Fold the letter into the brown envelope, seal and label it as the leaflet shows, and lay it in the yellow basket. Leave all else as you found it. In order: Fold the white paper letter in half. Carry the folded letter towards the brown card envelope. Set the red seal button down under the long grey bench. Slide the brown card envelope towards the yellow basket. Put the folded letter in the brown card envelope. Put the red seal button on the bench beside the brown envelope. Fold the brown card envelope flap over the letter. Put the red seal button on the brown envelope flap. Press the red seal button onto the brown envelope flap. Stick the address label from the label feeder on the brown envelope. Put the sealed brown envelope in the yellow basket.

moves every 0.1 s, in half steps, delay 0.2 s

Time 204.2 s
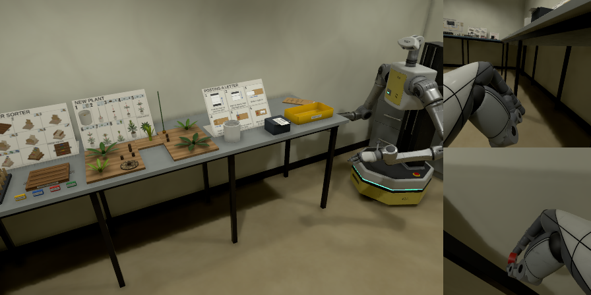C527 R656757821405510469469500595007t516535634i517567636m507548568r489542562e793737837 L695746655440564548579537549000t523452587i519448635m507453580r489457571e831714634

R500450500e498456502 L500448502e498454496
R500456500e498456500 L500454502e498458500
R500458502e498458500 L502458502e500458502
R502458502e500458500 L502456500e500458500
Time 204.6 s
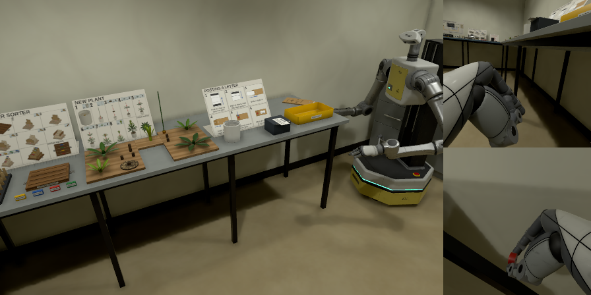C527 R656745821405510469469500595007t516535634i517567636m507548568r489542562e793728837 L695734655440564548579537549000t523452587i519448635m507453580r489457571e831703633

R502456502e500458500 L502454500e500458498
R502458500e500458498 L502456500e498460500
R502456500e498458500 L502456502e498458500
R502458500e498458500 L500458502e498460500
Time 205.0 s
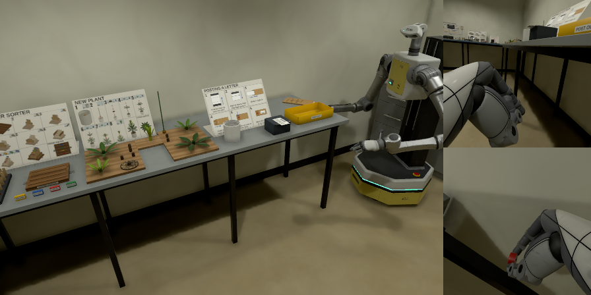C527 R656736821405510469469500595007t516535634i517567636m507548568r489542562e793718837 L695725655440564548579537549000t523452587i519448635m507453580r489457571e831694633

R500456502e498458500 L500454502e498458498
R500456502e498458498 L502456502e498458500
R502456502e498458498 L502458500e500458502
R502456502e500458500 L502456500e498458500
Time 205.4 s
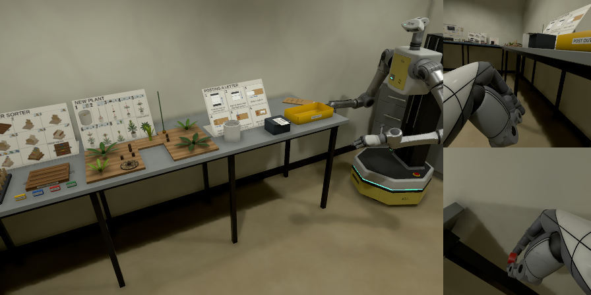C527 R656727821405510469469500595007t516535634i517567636m507548568r489542562e793710837 L695716655440564548579537549000t523452587i519448635m507453580r489457571e831685632

R502456502e498458500 L500454502e498458500
R500458502e498458498 L502456502e498460502
R500456500e498458500 L502456502e498458500
R502456500e498458500 L502456502e498458500
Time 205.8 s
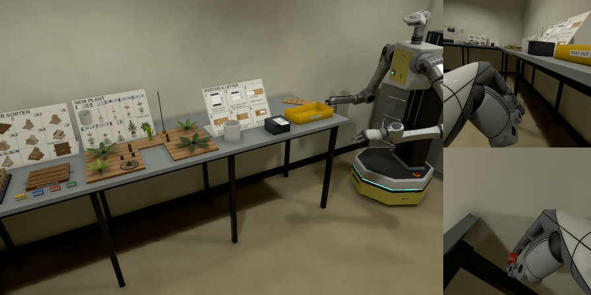C527 R656718821405510469469500595007t516535634i517567636m507548568r489542562e793700837 L695707655440564548579537549000t523452587i519448635m507453580r489457571e831676632

R502456502e498458500 L500454502e498458500
R502458502e498458498 L502456502e498460500
R502458502e498458500 L502456500e498458500
R502456500e498458500 L502456500e498458500
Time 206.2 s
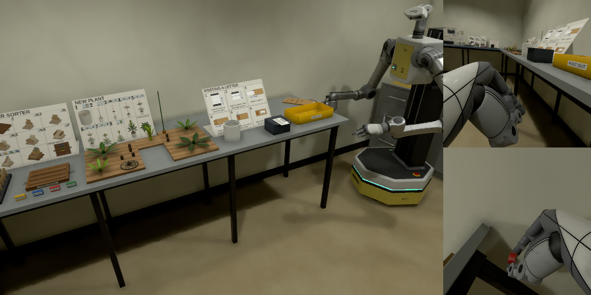C527 R656709821405510469469500595007t516535634i517567636m507548568r489542562e793691837 L695697655440564548579537549000t523452587i519448635m507453580r489457571e831667633

R502456502e498458500 L502456502e498458500
R500458502e498458498 L502458502e498460500
R500456502e498458498 L502456502e498458500
R502456500e498458500 L500454502e498458500
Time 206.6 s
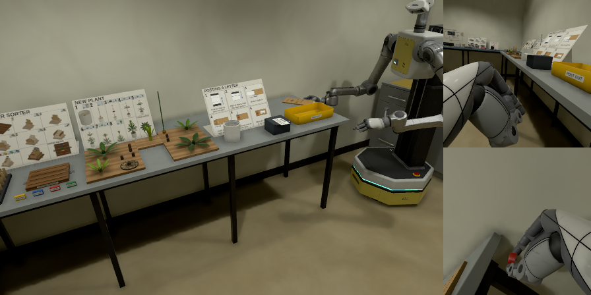C527 R656700821405510469469500595007t516535634i517567636m507548568r489542562e793682837 L695689655440564548579537549000t523452587i519448635m507453580r489457571e831658633

R502458500e498458500 L500456502e498458500
R502458502e498458500 L502456502e498460500
R502458502e498458500 L502458500e498460500
R502458502e498458498 L502456500e498458500
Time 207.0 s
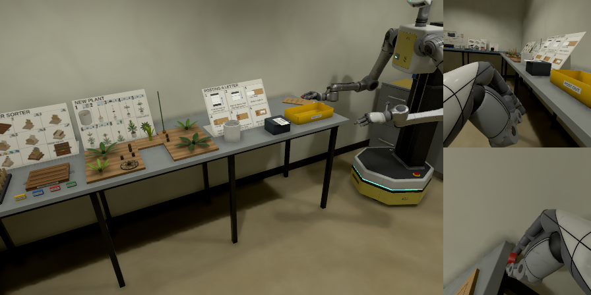C527 R656691821405510469469500595007t516535634i517567636m507548568r489542562e793673837 L695680655440564548579537549000t523452587i519448635m507453580r489457571e831649633

R502462502e498458496 L502460502e498462504
R502468502e498458494 L502468502e498466508
R502476502e498468496 L502476502e498474508
R500484502e498482498 L502482502e498484502
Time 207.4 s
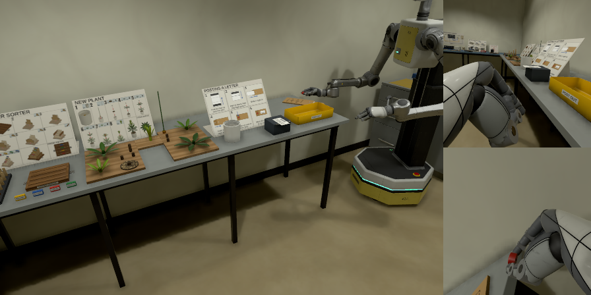C527 R656683821405510469469500595007t516535634i517567636m507548568r489542562e793664837 L695671655440564548579537549000t523452587i519448635m507453580r489457571e831641633

R500490500 Le498494498
hold
hold
hold
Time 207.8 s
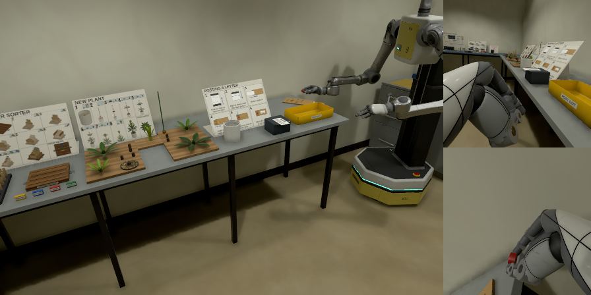C527 R656680821405510469469500595007t516535634i517567636m507548568r489542562e793660837 L695668655440564548579537549000t523452587i519448635m507453580r489457571e831637634

R490500498
R476504493
R462506487e452488495
R454506485e438482501
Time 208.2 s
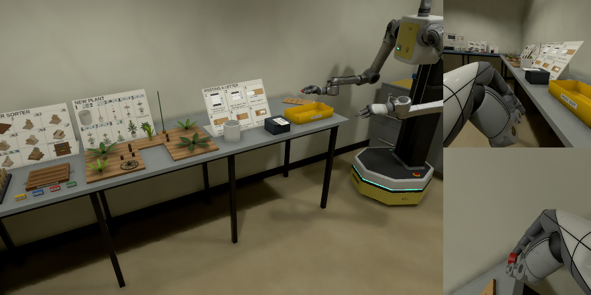C527 R654680821405510469469500595007t516535634i517567636m507548568r489542562e792660836 L695668655440564548579538549000t523452587i519448635m507453580r489457571e831637634

R450508487e436480495
R452508487e436480491
R458510485500500498500e440478493
R464512489e448480489
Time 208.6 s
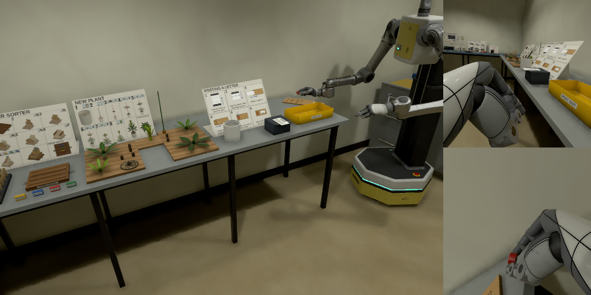C527 R644682817405510469469500595007t516535634i517567636m507548568r489542562e781657835 L695668655440564548579537549000t523452587i519448635m507453580r489457571e831637634

R476516495e464486485
R488516496e478492486
R496512500 L502496502
R500508502
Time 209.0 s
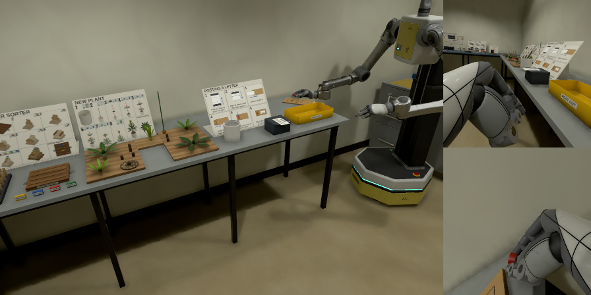C527 R637685815405510469469500595007t516535634i517567636m507548568r489542562e771653832 L695668655440564548579537549000t523452587i519448635m507453580r489457571e831637634

hold
hold
Rr500499501
hold
Rt501506499i501494499 L502498504
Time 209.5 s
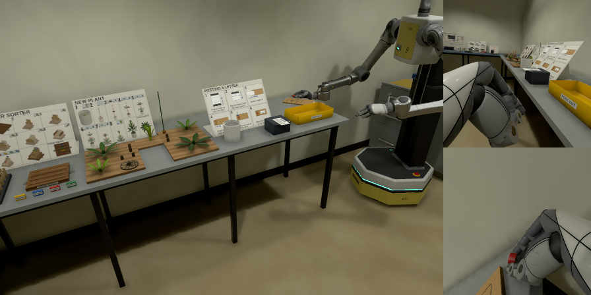C527 R636687815405511469469500595007t516535634i517567636m507548568r489541563e769653831 L695668655440564548579537549000t523452587i519448635m507453580r489457571e831637634

Rt500502500i500498500 L502500522500500498500
Rt500499500i500501500r500501499 L501504544502500496500
L501510564504502486500
Ri500501499 L500514576502506478500
Rt500499500 L500514580501512470500
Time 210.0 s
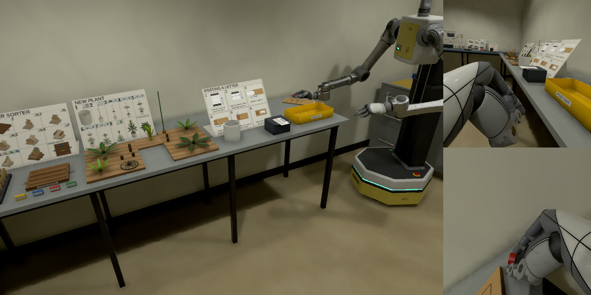C527 R637687815405511469469500595009t516533635i516568636m507548568r489542563e769653831 L695669661441565549580535549000t523452587i519448635m507453580r489457571e831637634

Rt500497500i500503500 L502514578501516464500
R502496502t499493500i500506500m500500502r500500503 L504510578499514464500e391420436
R502492502t499491500i500509500m500497506r500500505 L506502580497510466500
R502484502t499489500i500510500m500499510r500501507 L506494582499504472500
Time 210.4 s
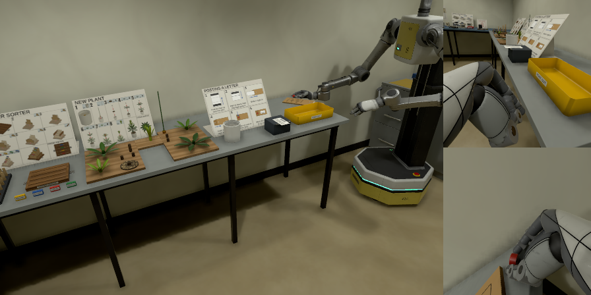C527 R636687815405511470469500595012t515532634i516570635m507548568r489542562e769653831 L696673678461575554589515543000t523452587i519448635m507453580r489457571e816626622

R502476502t498489500i499511500m500500509 L506490584500500480500
R502460500502498502500t498489500i500511500m500501506r500501504 L504488586502498486500e441522525
R502446494504494504500 L502488586502494492500e447536537
R499436472510480510500 L502492584502490496500
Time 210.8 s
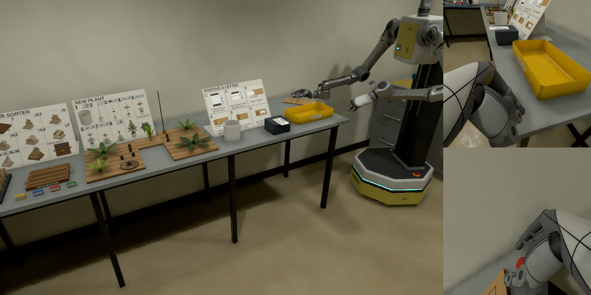C527 R636683815405511469469500595030t513519634i516583635m507547578r489543569e770653832 L697673696476580555591499541000t523452587i519448635m507453580r489457571e799621619

R497432452518466518500 L504494586504490500500
R497442444525456525500 L502498586504488504500
R499454440529452527500 L502504584504486506500e484572580
R497456436531450527500 L502512584504484510500e492570586
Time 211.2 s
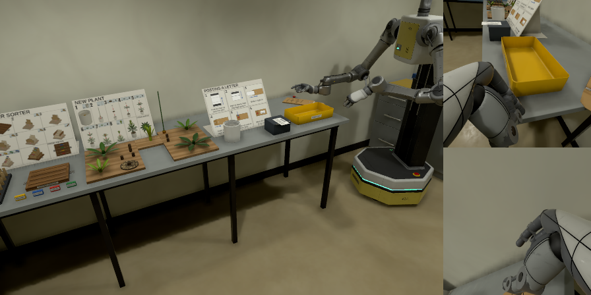C527 R636670807411506455454487588038t512513634i516588635m507547580r489543571e771652838 L697671713474579555588496547000t523452587i519448635m507453580r489457571e791631629

R493452434530448523500 L504520582504484512500e504566590
R491456436532448513500 L502528580504486514500e512560592
R491466442534452501500 L502532576504488514500e514552588
R493480456532462491500 L503526564504490510500e510540572
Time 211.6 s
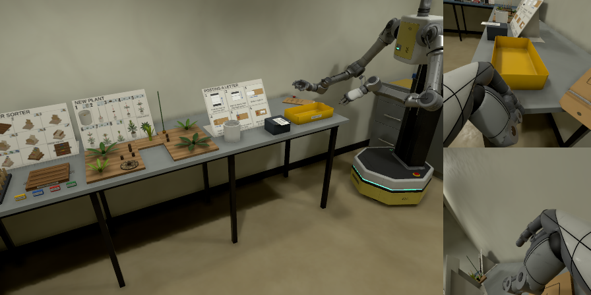C527 R635661792432506427431460560038t512513634i516589635m507547580r489543571e765647845 L696675731462575554582501557000t523452587i519448635m507453580r489457571e790646647

R495492468528472485500e470468523 L503518552504494506500e503526556
R499498472526478483500e465458527 L503514544504496504500e499518548
R499494460528474481500 L503514548504496502500e495516548
R497492452531466475500 L501512554504496498500e489516554
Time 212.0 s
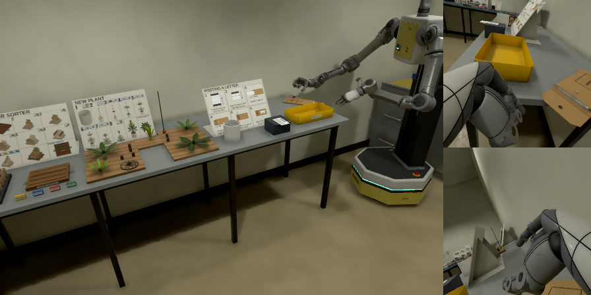C527 R634659783452524416418455535038t512513634i516589635m507547580r489543571e756638852 L696680743455572553578504562000t523452587i519448635m507453580r489457571e792655663

R493500466537468469500 L501508552504498496500e485512552
R494508492541480469500 L501504540502498496500e489508538
R494508516543490471500 L503502528e491504528
R497512528549496469500 L504500516502500498500
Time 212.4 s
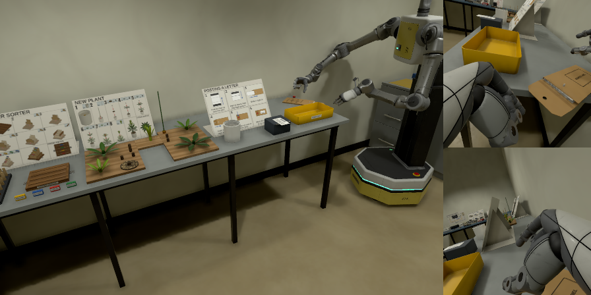C527 R635661773478552417406467505038t512513634i516589635m507547580r489543571e737612860 L696683755454571554577501564000t523452587i519448635m507453580r489457571e791658673

R499518532555500469500
R497522538557500473500
R499524538556500477500 L502498496500500500500
R497530532544502483500
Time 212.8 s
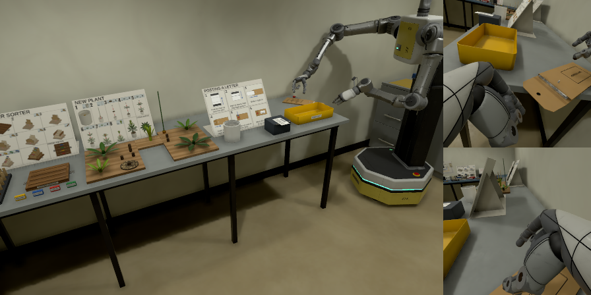C527 R636667779494579439401488495038t512513634i516589635m507547580r489543571e718574849 L696683758454571554576500564000t523452587i519448635m507453580r489457571e790659677

R496538522530502489500
R498534510518500494500
R500514504
hold
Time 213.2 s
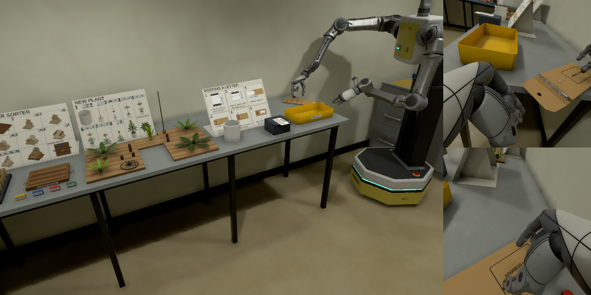C527 R636676786503592461400501494038t512513634i516589635m507547580r489543571e712561825 L696683758454571554576500564000t523452587i519448635m507453580r489457571e790659677

hold
hold
hold
R500498500
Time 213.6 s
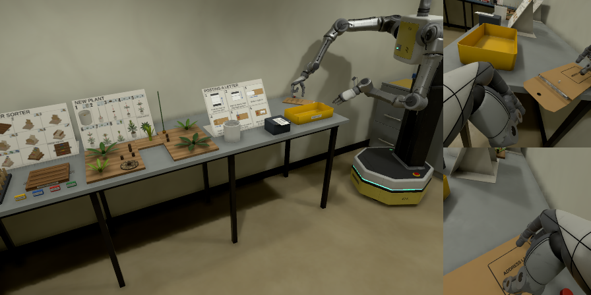C527 R636677786504593463400501494038t512513634i516589635m507547580r489543571e712562821 L696683758454571554576500564000t523452587i519448635m507453580r489457571e790659677

hold
R498496498498500500500
R496496494498498502500
R492494492498496502500
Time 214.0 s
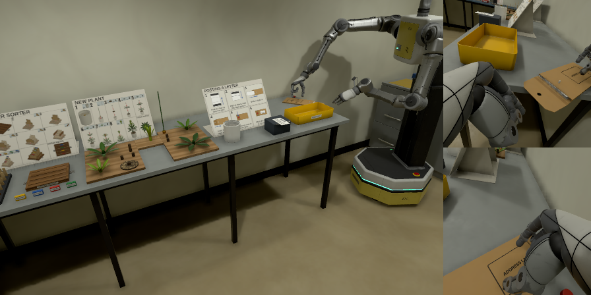C527 R635677786504593463400501494038t512513634i516589635m507547580r489543571e712562821 L696683758454571554576500564000t523452587i519448635m507453580r489457571e790659677

R490494490496496500500
R488494488496496500500
R486492486496496500500
R486490484496496500500
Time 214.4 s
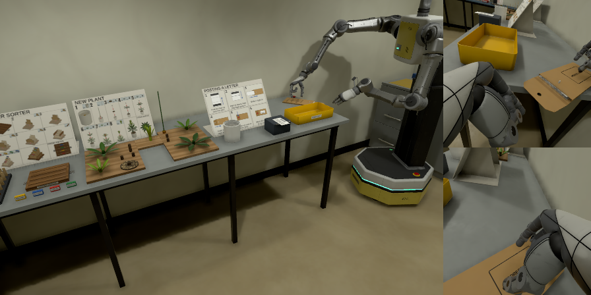C527 R633676784504592461400501491038t512513634i516589635m507547580r489543571e712564823 L696683758454571554576500564000t523452587i519448635m507453580r489457571e790659677

R486490484496494500500
R484488482496494502500e504528514
R484486482496496502500e504528518
R486486478e504528516
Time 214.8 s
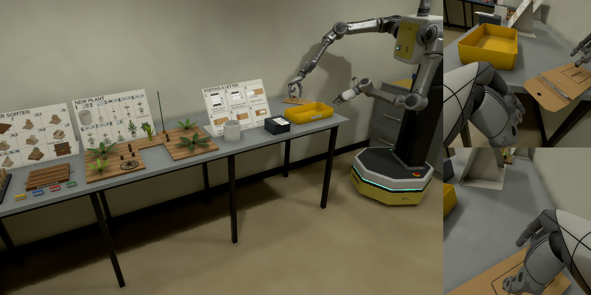C527 R629674781506591459401501487038t512513634i516589635m507547580r489543571e712568824 L696683758454571554576500564000t523452587i519448635m507453580r489457571e790659677

R484486480498498504500e506530514
R490488480e506532516
R490488484498500504500e508532518
R494488486498500506500e506532522
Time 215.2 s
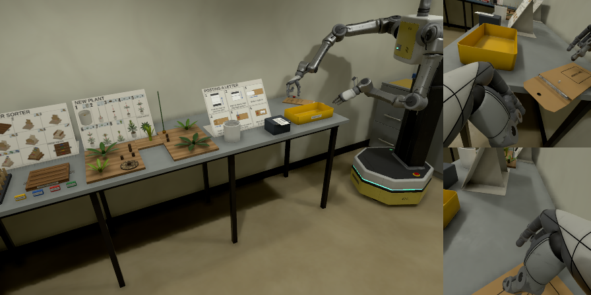C527 R626672777507591459401500485038t512513634i516589635m507547580r489543571e713573827 L696683758454571554576500564000t523452587i519448635m507453580r489457571e790659677

R496490488500502506500e506532518
R500492490500502506500e506528514
R500492490498502506500e506526510
R502494492498502506500e506526510
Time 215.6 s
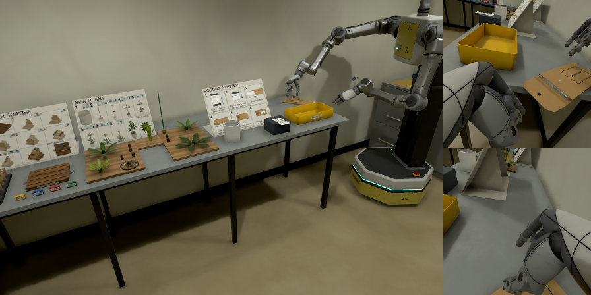C527 R622670774504591460401497485038t512513634i516589635m507547580r489543571e714578831 L696683758454571554576500564000t523452587i519448635m507453580r489457571e790659677

R502496494500504506500e504524506
R504498496500504506500e504518504
R504496498500502506500e502518500
R504498500
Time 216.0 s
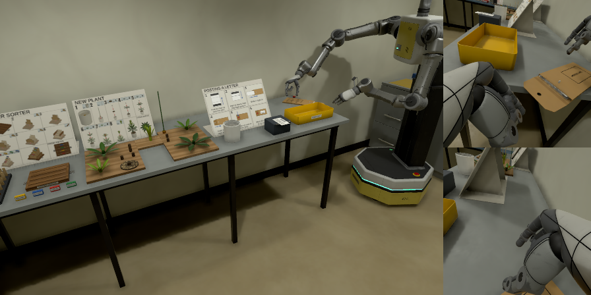C527 R621669773499592460401493488038t512513634i516589635m507547580r489543571e716583834 L696683758454571554576500564000t523452587i519448635m507453580r489457571e790659677

R504498500498500502500
R504498498498500502500
hold
hold
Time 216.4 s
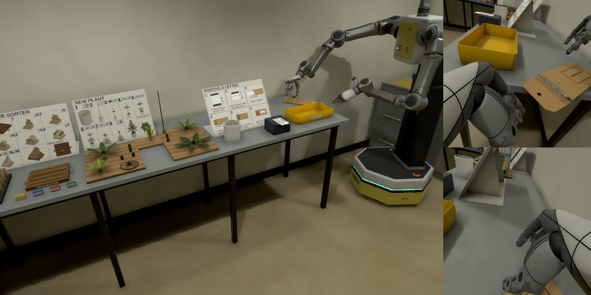C527 R622669773496591460401491488038t512513634i516589635m507547580r489543571e716584835 L696683758454571554576500564000t523452587i519448635m507453580r489457571e790659677

hold
hold
hold
R504498500
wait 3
R504498498
R506500492500500502500
R510502482500500504500
R511506472498500504500
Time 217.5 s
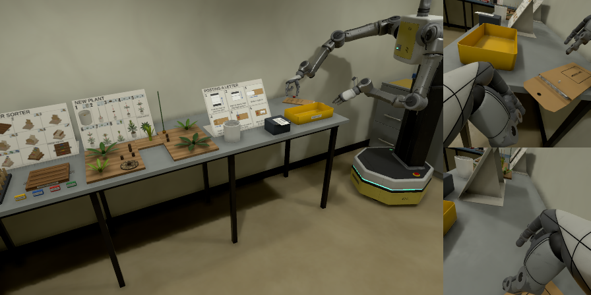C527 R622669772496591459401491489038t512513634i516589635m507547580r489543571e716585836 L696683758454571554576500564000t523452587i519448635m507453580r489457571e790659677

R513508464496500504500e510542492
R515506460498500506500e514552494
R517504462498502506500e518558496
R515500466498504504500e520562494
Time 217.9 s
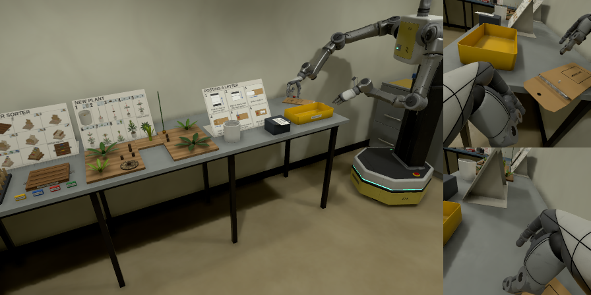C527 R623670767494591458401488489038t512513634i516589635m507547580r489543571e718590835 L696683758454571554576500564000t523452587i519448635m507453580r489457571e790659677

R513500476500506502500e524564493
R514498490502506500500e528566495
R514496506502506498500e532566497
R514496520502504496500e536566499
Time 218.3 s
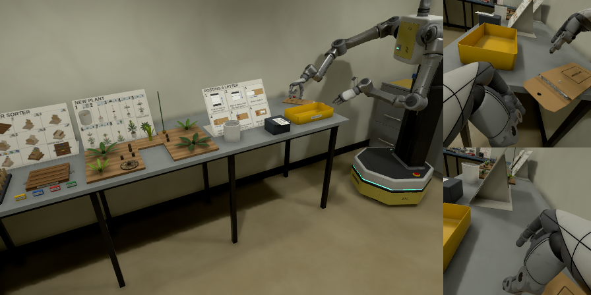C527 R626671760490590458401485491038t512513634i516589635m507547580r489543571e722602836 L696683758454571554576500564000t523452587i519448635m507453580r489457571e790659677

R515498536504504494500e536562499
R517502550504504490500e536558501
R519502558504502490500e536552501
R519506562504500490500e534544501
